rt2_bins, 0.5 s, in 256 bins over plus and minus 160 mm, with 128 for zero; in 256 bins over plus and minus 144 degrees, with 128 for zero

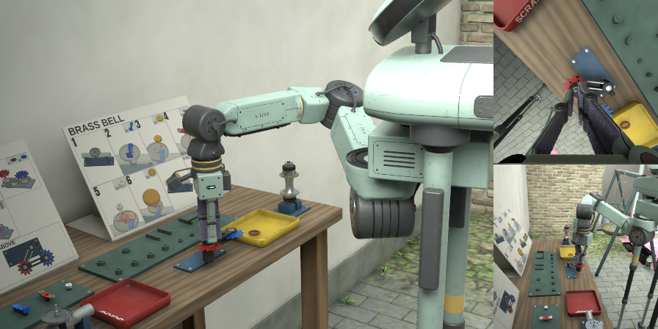R 592 13 79, 0 0 -100, 61 -80 0, 6. Camera -90 1233 675, 41 -86 -30, -91 -42 -4

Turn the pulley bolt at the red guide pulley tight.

0 127 129 128 128 128 109 254
